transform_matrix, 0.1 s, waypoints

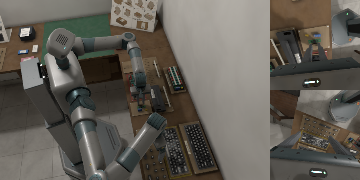R 356 -531 1050, 0 0 -100, 0 100 0, 128. L 449 -119 842, 0 0 -100, -98 21 0, 23. Base. Camera 120 -959 2191, 20 57 -80, 93 -37 -4
right matrix: -1.000 0.000 -0.002 0.356 0.000 1.000 0.002 -0.531 0.002 0.002 -1.000 1.050; gripper: 0.128
left matrix: -0.210 -0.978 -0.002 0.449 -0.978 0.210 0.004 -0.119 -0.003 0.003 -1.000 0.842; gripper: 0.023
base: 0.000 0.000 0.000

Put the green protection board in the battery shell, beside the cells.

right matrix: -1.000 -0.001 -0.001 0.356 -0.001 1.000 0.001 -0.531 0.001 0.001 -1.000 1.049
left matrix: -0.210 -0.978 -0.002 0.445 -0.978 0.210 0.003 -0.135 -0.003 0.003 -1.000 0.836
